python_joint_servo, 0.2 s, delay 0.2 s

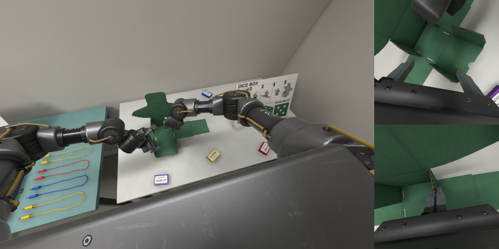R joints 61 10 -93 79 -55 -56 144, 582 -51 78, 54 -1 -84, -2 -100 1, 2. L joints 67 26 -103 111 -46 -47 77, 478 78 117, 41 -29 -86, -90 -27 -34, 102. Torso joints 942. Base. Camera 116 -17 765, 53 -14 -84, -26 -97 0
right.servo_j([1.058, 0.170, -1.619, 1.385, -0.968, -0.980, 2.508])
right.gripper.move(0.002)
left.servo_j([1.173, 0.462, -1.801, 1.932, -0.795, -0.817, 1.351])
left.gripper.move(0.102)
torso.move(0.942)
base.move(0.000, 0.000, 0.000)

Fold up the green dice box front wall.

right.servo_j([1.056, 0.168, -1.624, 1.375, -0.962, -0.967, 2.498])
right.gripper.move(0.000)
left.servo_j([0.977, 0.583, -1.950, 2.034, -0.089, -1.036, 0.701])
torso.move(0.941)
